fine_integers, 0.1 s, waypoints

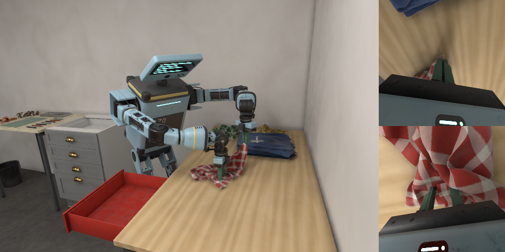R 554 42 835, 1 0 -100, -50 87 0, 34. L 537 251 965, 1 0 -100, 100 1 1, 3. Base. Camera 1352 -737 1448, -77 57 -29, 60 80 -5
55356,4197,83499,-8088,30266,9,3379,53676,25140,96536,22106,22259,103,261,0,0,0

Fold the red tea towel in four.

55395,3917,83099,-8039,30243,-37,2779,53746,25208,96492,22087,22248,102,29,-3,-2,1
